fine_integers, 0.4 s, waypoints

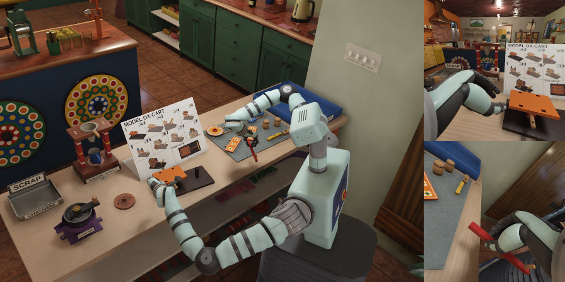R 451 -298 938, 1 -11 -99, -79 -61 6, 7, tips 12 30 105, 17 50 105, 3 51 105. L 650 200 979, 16 -74 -65, -99 -8 -15, 20, tips 13 -23 105, 18 -55 105, 4 -56 105. Base. Camera -68 1143 2088, 36 -71 -60, -88 -48 4
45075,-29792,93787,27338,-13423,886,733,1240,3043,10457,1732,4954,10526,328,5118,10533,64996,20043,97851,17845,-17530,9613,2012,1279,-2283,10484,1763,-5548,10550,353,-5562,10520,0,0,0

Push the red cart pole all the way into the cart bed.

47798,-26169,94345,29083,-9175,780,0,1403,3840,10185,1715,4374,10369,348,4956,10476,69172,11885,96431,16842,-17775,7956,2038,1286,-2255,10490,1765,-5591,10585,354,-5527,10575,11,-15,0
